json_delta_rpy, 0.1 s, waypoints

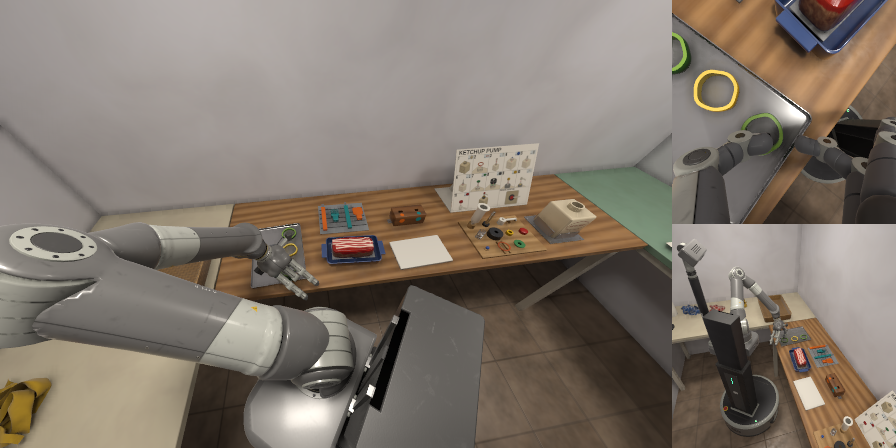R 338 -225 47, -19 -33 -92, -95 30 8, 26, tips 0 -26 158, 30 123 159, 0 23 160, -30 124 157. Base. Head -62 48. Camera -23 87 803, 31 -59 -74, -88 -47 0

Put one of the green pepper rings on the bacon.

{"arm": {"position": {"x": 0.9, "y": 0.5, "z": -12.1}, "grip": 0.13, "thumb": {"thumb_x": 0.0, "thumb_y": 2.0, "thumb_z": -1.0}, "index": {"index_x": 0.0, "index_y": 1.7, "index_z": -1.6}, "middle": {"middle_x": 0.0, "middle_y": -3.1, "middle_z": -0.9}, "ring": {"ring_x": 0.0, "ring_y": -1.0, "ring_z": 1.0}}, "head": {"pan": 0.4, "tilt": 0.1}}
